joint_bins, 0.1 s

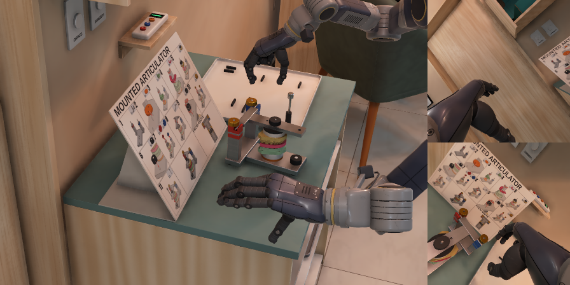R joints 74 58 -79 119 41 -85 39, 455 -283 176, 0 -1 -100, 99 -11 0, 52, tips 15 15 124, 24 83 126, 6 80 125, -10 41 66, -22 39 60. L joints 10 39 50 101 45 -94 -57, 531 386 279, 65 -17 -74, -72 19 -67, 96, tips 15 12 123, 21 -106 124, 4 -106 125, -13 -107 122, -28 -104 102. Torso joints 560. Base. Camera 618 1324 1054, -2 -83 -56, -100 0 3

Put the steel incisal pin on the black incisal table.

143 129 127 125 152 139 89 92 128 130 128 128 125 128 128 126 128 128 128 128 128 128 128 128 128 128 128 128 128 128 255 128 128 128 128 128 128 128 128 128 128 128 128 128 128 128 128 128 128 128
